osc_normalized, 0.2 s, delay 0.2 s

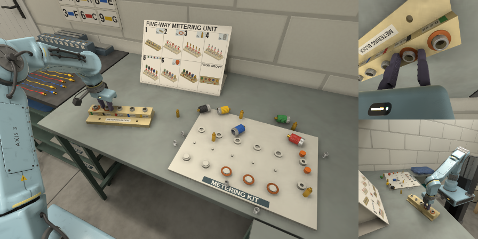R 565 279 53, 0 -1 -100, 0 100 -1, 33. Base. Camera 118 -313 599, 63 33 -70, 42 -91 -5

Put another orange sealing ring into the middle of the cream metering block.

[-0.001, 0.003, 0.006, 0.000, 0.000, 0.000, -0.34, 0.000, 0.000, 0.000]
